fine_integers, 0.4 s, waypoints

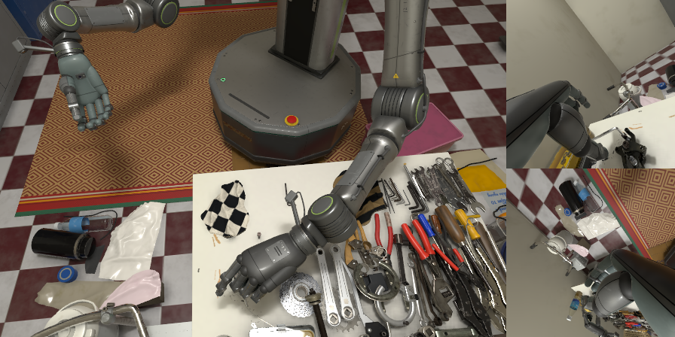R 692 -113 255, 50 87 0, 0 0 -100, 18, tips 18 38 148, 25 74 149, 5 73 149, -15 75 145, -33 77 130. L 712 396 108, 48 -12 -87, -80 34 -49, 61, tips 18 -2 149, 18 -108 149, 7 -52 88, -12 -48 79, -25 -47 71. Camera 807 519 830, -40 -34 -85, -64 77 -1
69236,-11314,25484,-15339,4107,-4114,1815,1806,3757,14824,2489,7369,14881,483,7336,14934,-1481,7460,14484,-3292,7674,12990,71204,39559,10787,-15368,22777,-5455,6074,1779,-167,14937,1767,-10849,14913,737,-5194,8787,-1172,-4772,7871,-2511,-4671,7084

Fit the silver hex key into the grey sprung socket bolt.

69231,-11319,25488,-15338,4098,-4122,1812,1803,3760,14827,2488,7375,14880,483,7343,14932,-1482,7454,14487,-3270,7727,12989,71004,39192,10168,-19503,21369,-3619,4513,1768,-1081,14801,1768,-9171,14925,782,-5168,8736,-1183,-4774,7815,-2477,-4675,7088
